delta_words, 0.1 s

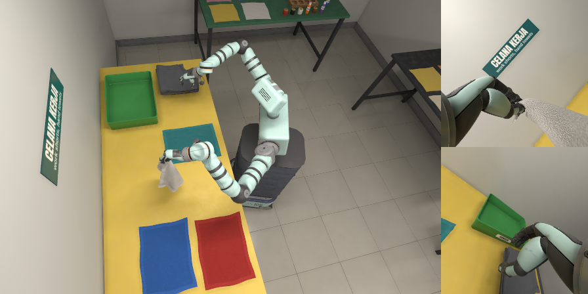R -99 1241 1141, -9 100 2, -98 -9 19, 46, tips 13 10 104, 18 69 105, 3 69 105. L -158 1071 528, -50 86 -4, 86 51 6, 0, tips 14 -31 105, 19 -44 106, 3 -40 105. Base. Camera 1532, 8 87 49, 100 -9 0

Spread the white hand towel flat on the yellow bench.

R right 0 tipaway 0 close 1t500500500i500500500m500500500 L right 2 away 12 cw 1t506456470i495532480m502512492 B500500500
